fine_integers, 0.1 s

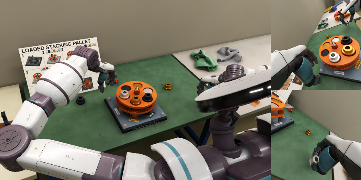R 595 -319 78, 1 0 -100, 100 1 1, 26, tips 22 34 153, 34 79 154, 9 81 155. L 736 208 163, 0 -1 -100, -63 77 -1, 47, tips 21 -24 153, 34 -91 154, 9 -91 155. Base. Camera -185 485 921, 70 -34 -63, -37 -92 8
59542,-31930,7784,22018,22300,59,2578,2166,3401,15276,3393,7888,15428,882,8150,15479,73628,20819,16251,10563,-29526,189,4655,2137,-2431,15317,3389,-9142,15427,911,-9110,15454,0,0,0

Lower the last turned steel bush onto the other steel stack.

60794,-27496,10384,21823,22492,60,1096,2466,6601,14176,3164,6417,14930,782,6450,14779,76652,24591,13451,10614,-29553,175,4679,2144,-2409,15271,3385,-9149,15424,913,-9188,15454,-3,18,2
